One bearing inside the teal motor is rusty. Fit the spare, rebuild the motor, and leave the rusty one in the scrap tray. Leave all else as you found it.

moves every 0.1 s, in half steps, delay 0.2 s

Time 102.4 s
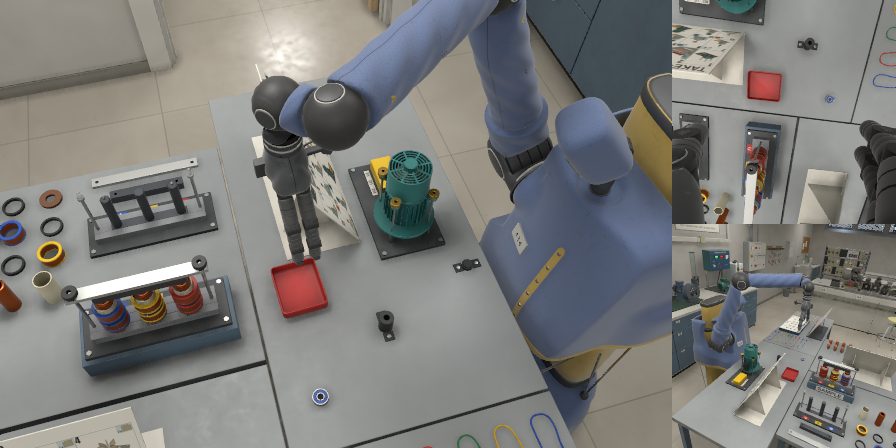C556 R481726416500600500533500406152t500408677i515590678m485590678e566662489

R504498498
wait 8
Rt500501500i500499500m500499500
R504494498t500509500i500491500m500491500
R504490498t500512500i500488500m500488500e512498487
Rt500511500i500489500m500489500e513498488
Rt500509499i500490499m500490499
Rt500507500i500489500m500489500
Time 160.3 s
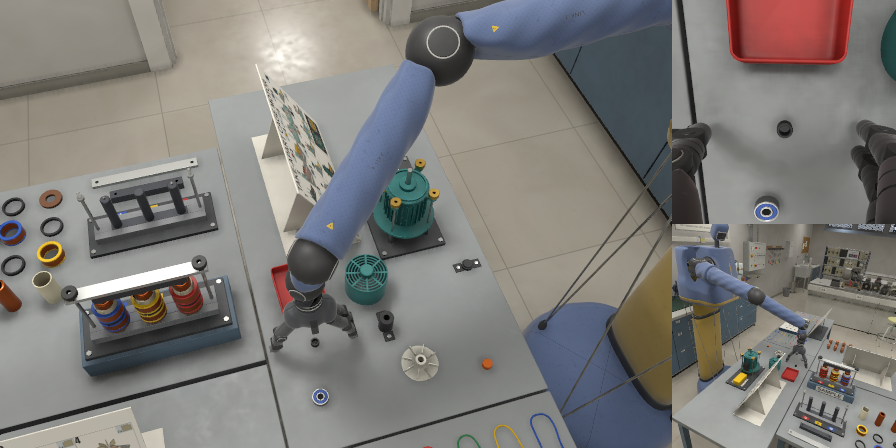C556 R488827401503600501597497525152t500409677i515589678m485589678e548685472

R507456501500502500500t500512500i500488500m500488500
R525442507500512500500m500488500
R549444515500524500500t500510499i500490499m500489499
R570438523500538500500t500508499i500490499m500489499
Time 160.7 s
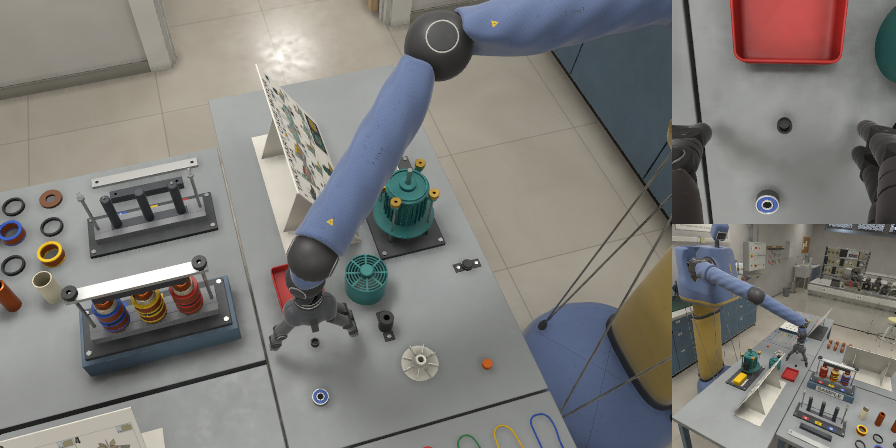C556 R488822402502600501597498524143t500416677i515582679m485581679e547680477

R580434532500548500500t500507500i500489500m500489500
R583430540502558499500t500506500i500488500m500488500
R583432544501564497500t500506500i500488500m500487500e503482592
R580434547500570496500t500507500i500488500m500488500e506484590
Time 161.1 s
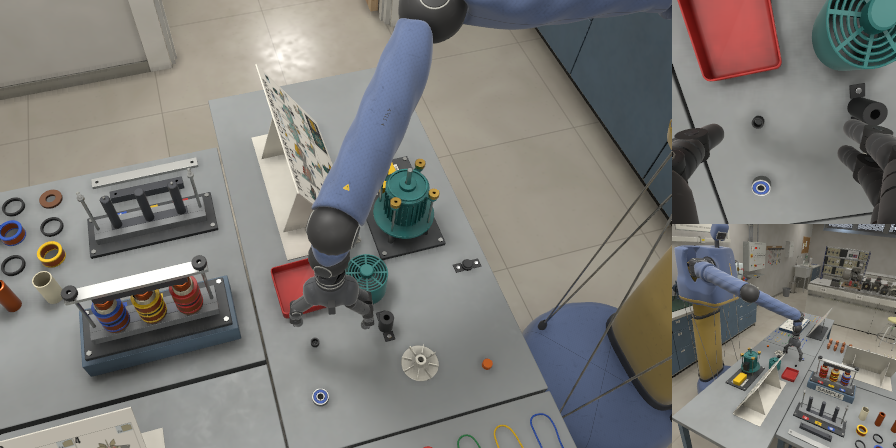C556 R502809407501600500600499495120t500426677i515569678m485568678e546673498

R576432553501574497500t500508500i500488500m500488500e509488591
R570432560501576497500t500509500i500488500m500487500e514490592
R565434564501578497500t500509500i500488500m500488500e516484588
R560434568501580497500t500509500i500488500m500488500
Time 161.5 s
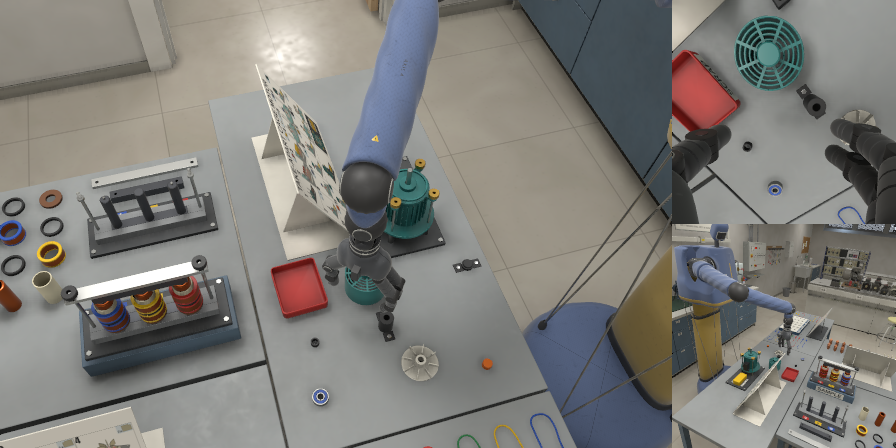C556 R518795418500600499585499447097t500435677i515555678m485553678e548670518

R556440570501580497500t500510500i500488500m500488500e518438575
R548442575501580497500t500510500i500488500m500488500e521424573
R540440577501580497500t500511500i500488500m500488500e527448577
R534444583500580496500t500512500i500488500m500488500e535478592
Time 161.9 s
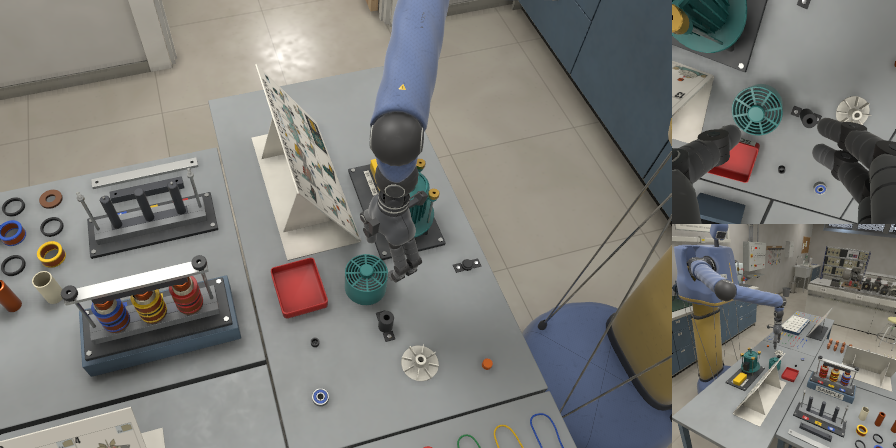C556 R529782433499600498542499409071t500446677i515541678m485539678e552658536

R526448591501580497500t500512500i500488500m500488500e540486592
R518454598501580497500t500512500i500488500m500494500e546486596
R513460601501580497500t500512500i500495500m500495500e550488596
R504464604501578497500t500513500i500495500m500497500e553460587
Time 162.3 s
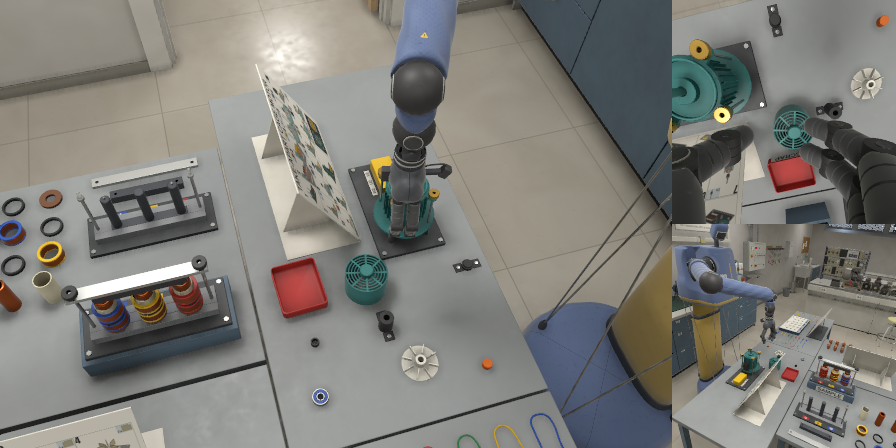C556 R535771451498600498485498401043t500460677i515527678m485525678e560654556

R497478603501572497500t500513500i500498500m500497500e551444572
R486492603502568499500t500502499i500496499m500497499e550466570
R480510599502562499500t500503500i500499500m500499500e548502569
R478538584502552499500t500503499i500498500m500498500e534526551
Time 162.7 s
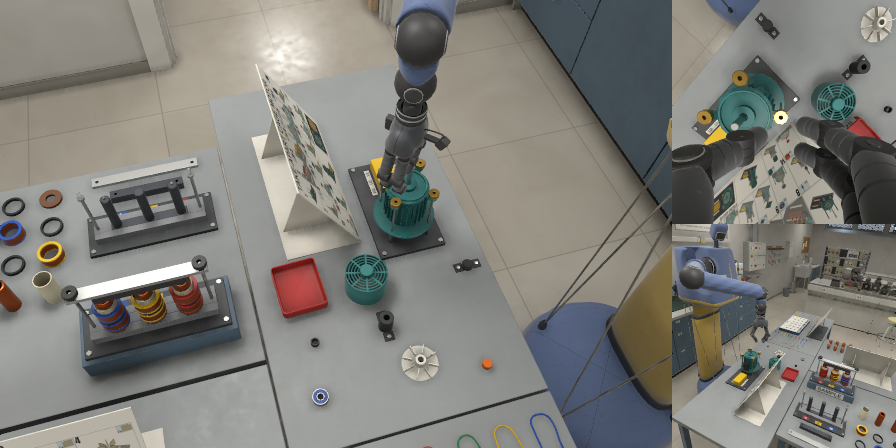C556 R535765473499600498435498424024t500475677i515521678m485521678e572645573

R479556565502546499500t500509498i500495499m500495499
R486568540502544499500t500501500i500499500m500499500
R493574520501546502500t500500501i500502500m500501500
R500562506501556502500m500503501
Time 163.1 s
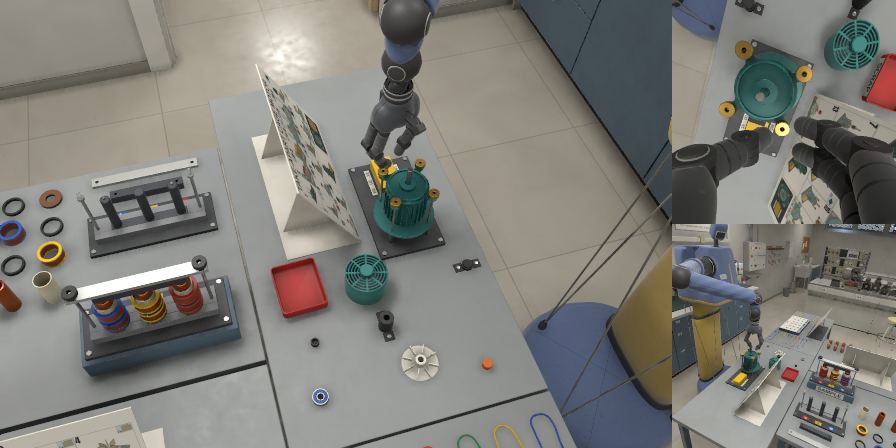C556 R530774489499600499412499453016t500480675i515518678m485518677e576652580

R502544499501562502500
R504528498501554502500
R504518498501538502500
R502508499501520502500
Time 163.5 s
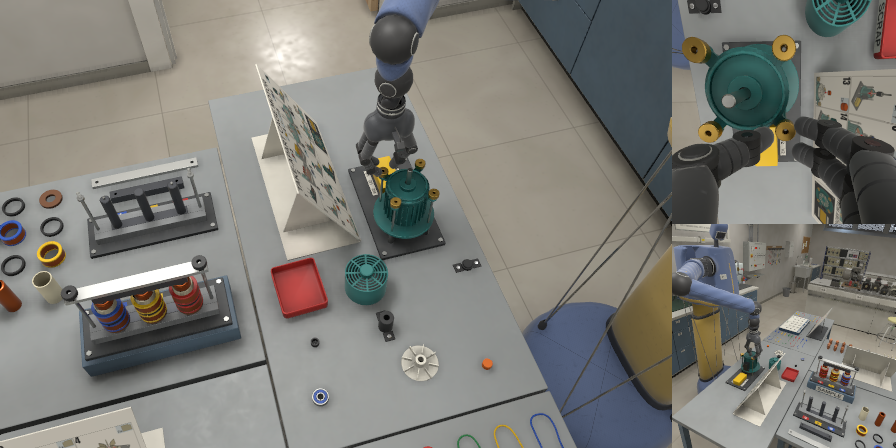C556 R529787491499600500400499492020t500478677i515520678m485520678e575659579

hold
hold
R504496498500500500500
Rt500505500i500496500m500496500
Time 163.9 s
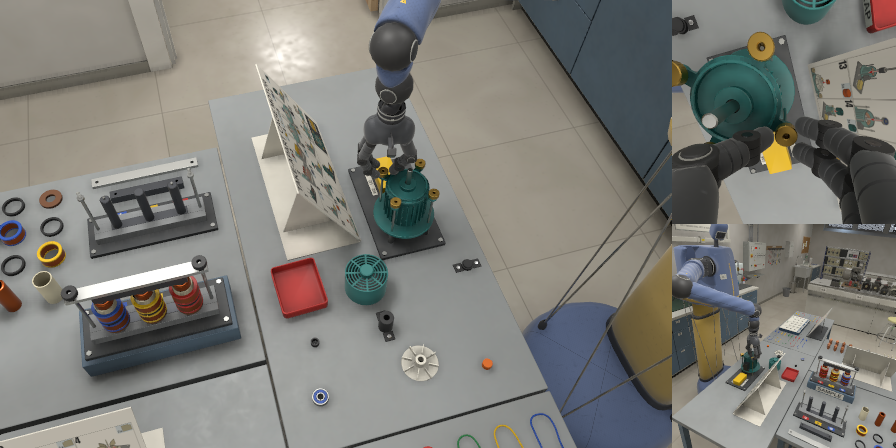C556 R529789491499600501400499505020t500478677i515521678m485520678e575661579

R502496499t500506500i500495500m500495500
Rt500506500m500495500
R502496499498498501500t500501500i500495500m500495500
R501496497498494501500i500495500m500495500
R502496499500480500500i500495500m500494500
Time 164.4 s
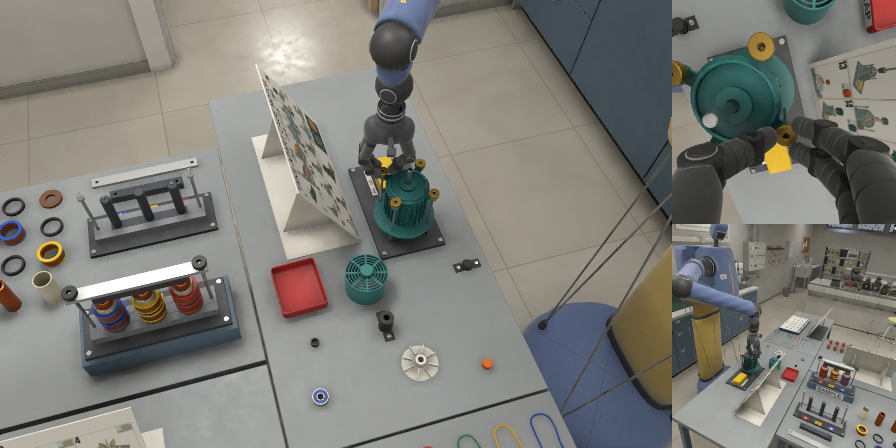C556 R529789491499600500400499504011t500482677i515516678m485516678e576661580

R502498499500462500500t500507498i500498499m500497499
R502498499500436500500t500508497i500498498m500498498
R503498501500414500500t500509497i500497498m500498498e500490500
R502498499500404500500
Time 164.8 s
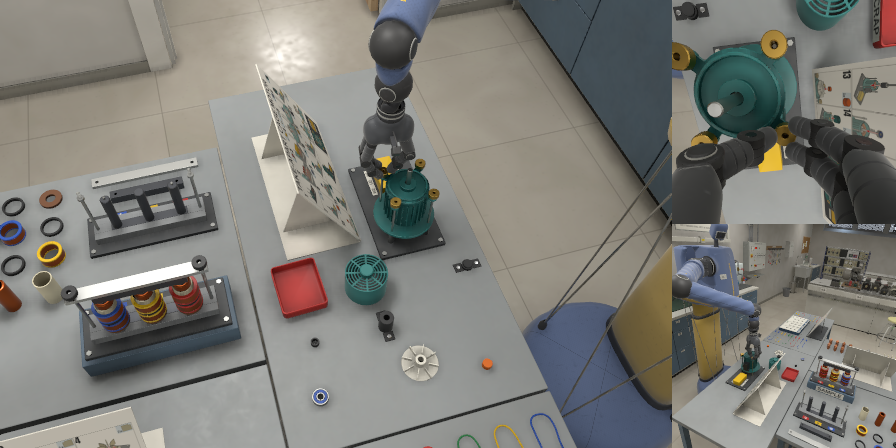C556 R529789491499600499403499478008t500483677i515514678m485513678e576660580

R502498499500402500500m500497499
R499500498500400500500e499490498
R499500498500400500500
R501498497500402500500e497488497
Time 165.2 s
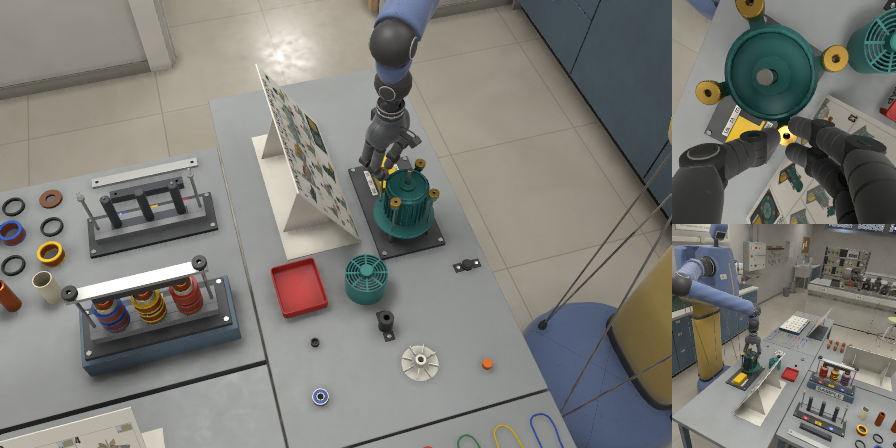C556 R529789492499600499440499420005t500485676i515513677m485512677e575657579

R501500497500402500500
R501500497498402501500e494484491
R501502497500402500500i500497499m500498499
R501502497500402500500t500504499i500496499m500497499
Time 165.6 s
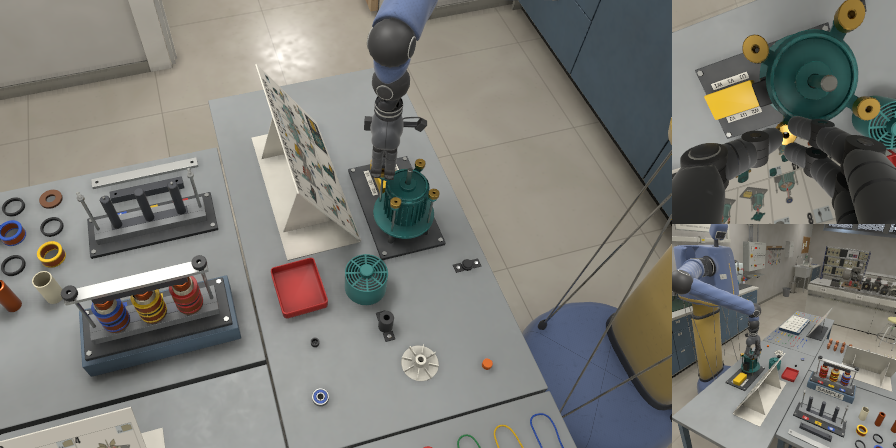C556 R528788492500600499507499400002t500487675i515513677m485512677e575654578

R503502497500400500500t500505499i500495499m500496499e494490490
R503502497498400501500t500505498
R503502497500398500500t500506498i500494498m500495498e494484490
R503502497500398500500
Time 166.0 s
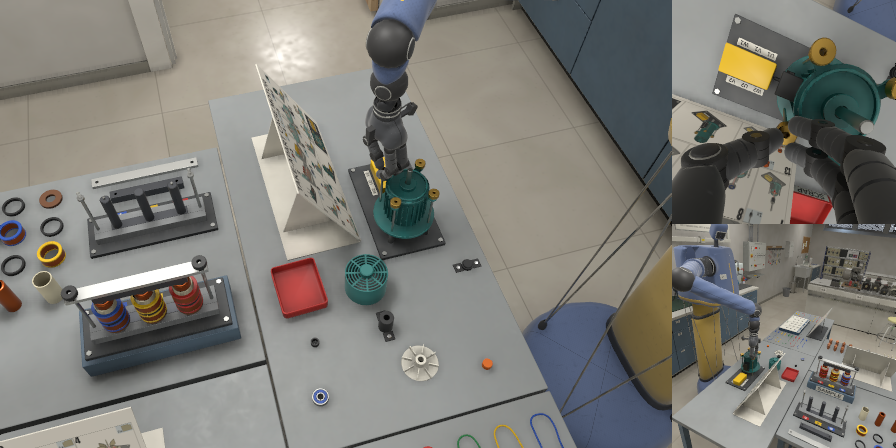C556 R528788492501600499571499430002t500488675i515513678m485511678e573651576

R503502497500398500500t500507497i500493497m500494497e492484486
R503502497500398500500
R505502496500398500500t500507498i500491497m500493497e492482486
R504502498500398500500
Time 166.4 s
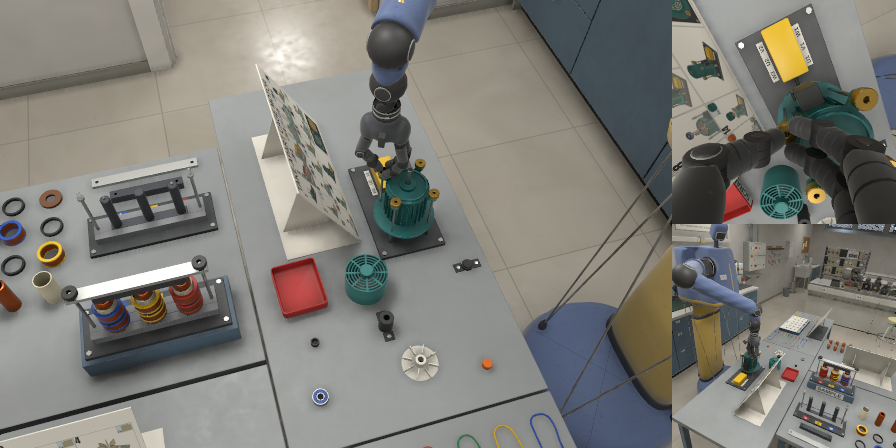C556 R528788491501600500600499496000t500491674i515514678m485511677e572647573

R504502498500398500500t500507497i500490496m500492496e491480484
R504504498500398500500
R504504498500396500500t500509496i500489495m500490496
R504504498500396500500e491484482
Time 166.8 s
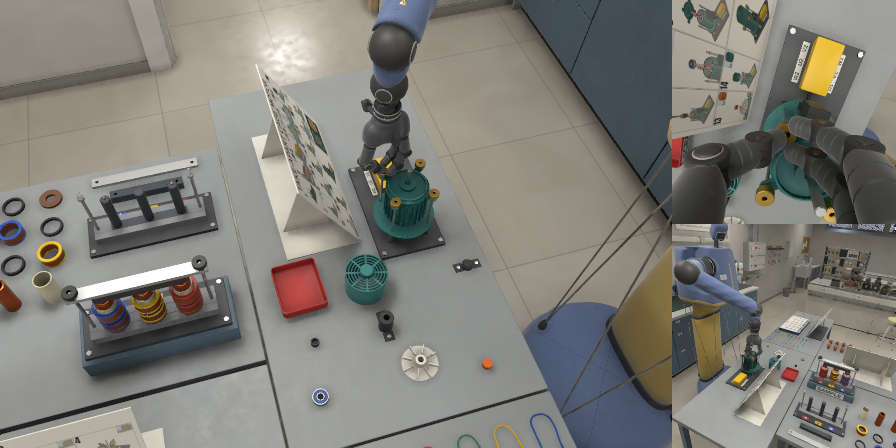C556 R528788491501600501577499564000t500491674i515514678m485512677e570642570

R504504498500396500500
R504504498500398500500t500511495i500487495m500489495e493480483
R504504500500398500500
R504504500500400500500t500512494i500486494m500488494
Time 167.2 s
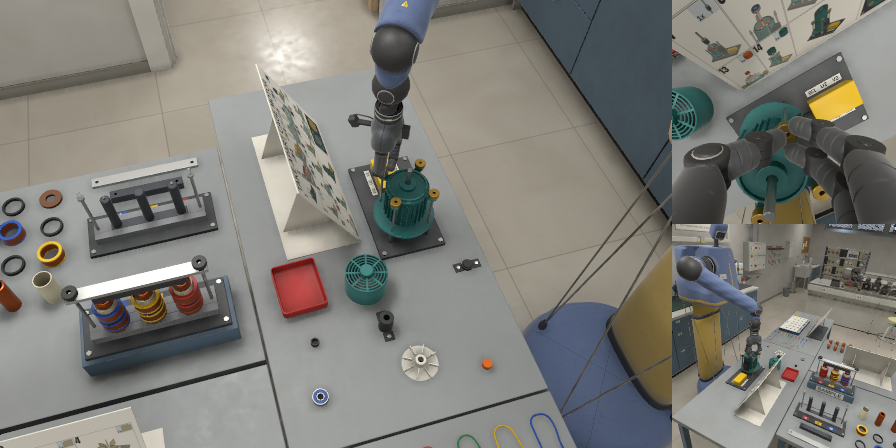C556 R529788491500600501512499599000t500491674i515514678m485511677e569637567

R503504501500398500500e495478483
R502504499500396500500
R502504499501398502500
R502504499501424502500
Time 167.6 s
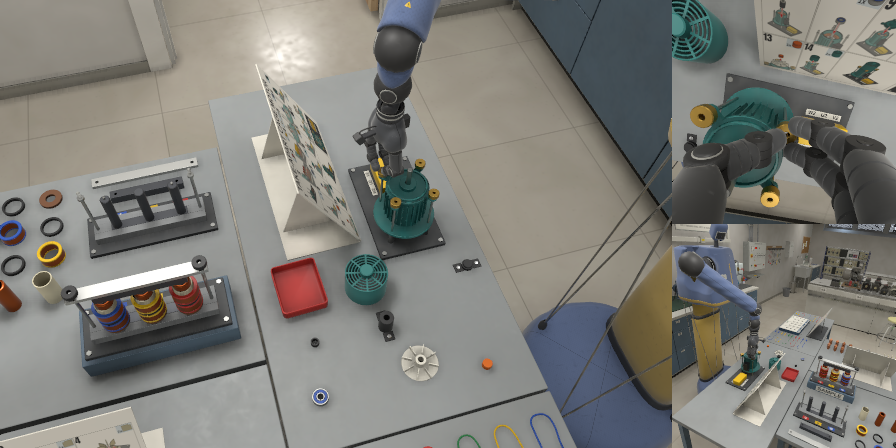C556 R529788491499600501442499581000t500491674i515514678m485511677e568631563

R502504499500462500500
R501504497
hold
Rt500513494i500486494m500487495
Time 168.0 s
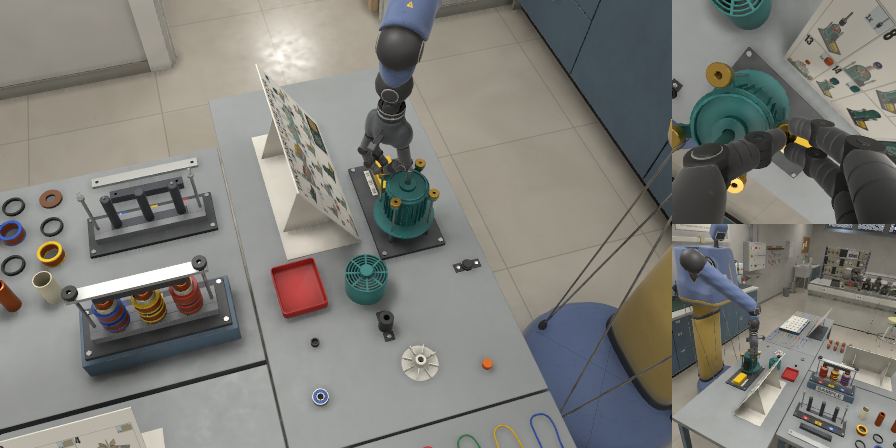C556 R529788491499600501417499556000t500491674i515514678m485511677e568630563

Rt500511495i500488495m500490495
R501502497501504502500t500502499i500495498m500497498e499518507
R501500497501516502500t500492502i500502500m500505500e505534522
R500498496500530500500t500490503i500505501m500507501e509556537
R500494496500556500500t500488503m500508501
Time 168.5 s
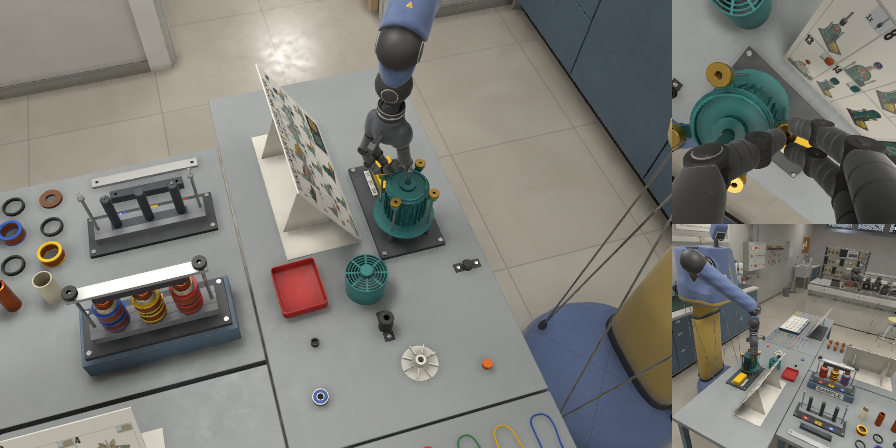C556 R529788491499600501418498558000t500491674i515513678m485511677e569632564

R501492497501582502500t500489503m500506501
R503490497501598502500t500496501i500501500m500502501
R504492498500604500500t500501500
R502496499500602500500m500499500
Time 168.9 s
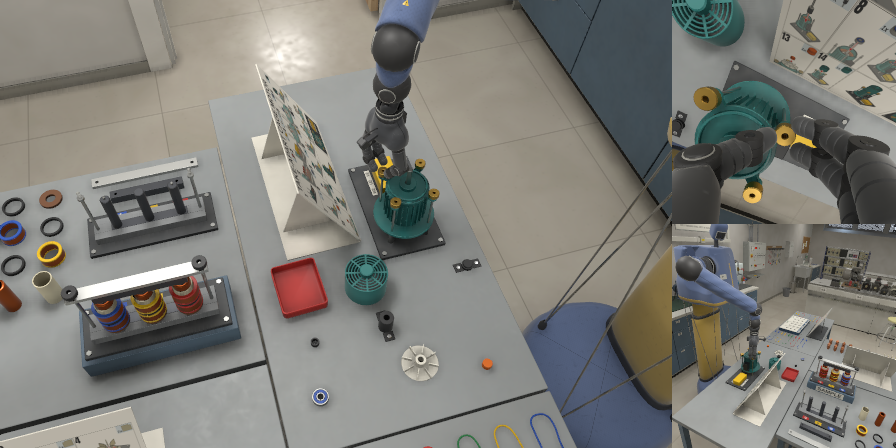C556 R529788491499600501453498588017t500479677i515518679m485519678e570640569

R502498499500604500500e505524513
R502498499501604502500
R499496498501602502500
R501496497500602500500e504520509
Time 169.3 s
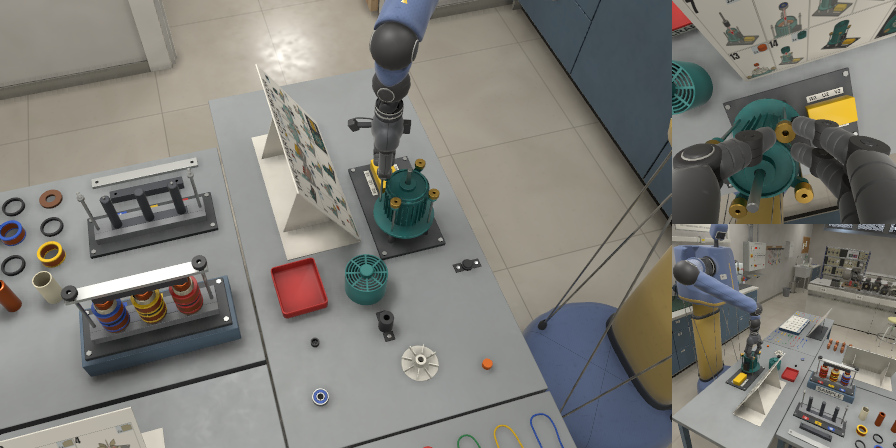C556 R529787491500600501526499597015t500480677i515518678m485518678e571645572

R502498499500604500500
R503498501500604500500
R503498501500604500500e508524514
R503498501500604500500
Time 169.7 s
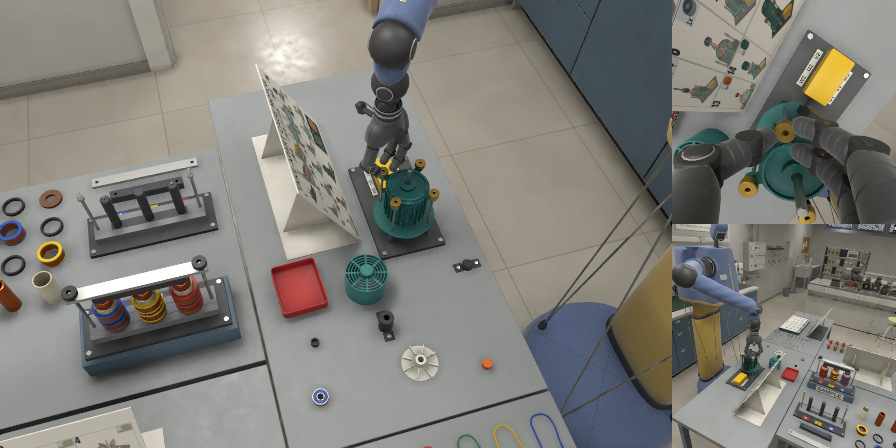C556 R528787491501600500584499554015t500480677i515518678m485518678e573649575

R502496499503602501500
R502496499502600499500e504520509
R504498498500600500500
R504498498501600502500e506516510
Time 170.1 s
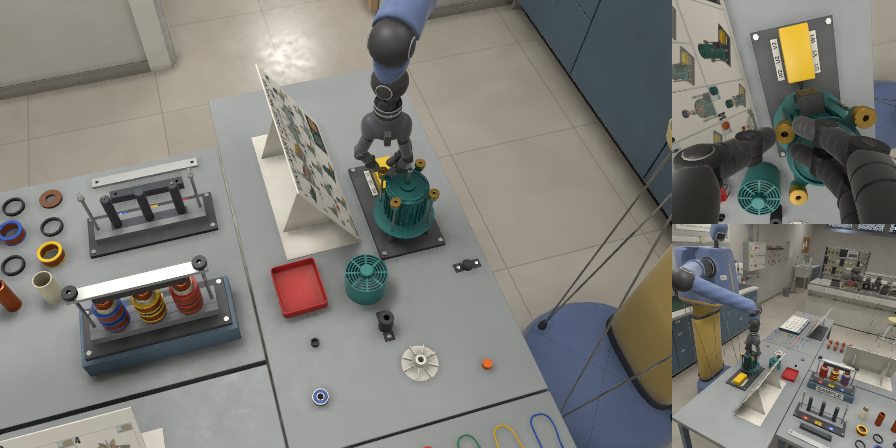C556 R528787491501600500599499483015t500480677i515518678m485518678e574653577

R506500500501600502500
R501494497500598500500e502514506
R503496497500598500500
R503498497500596500500
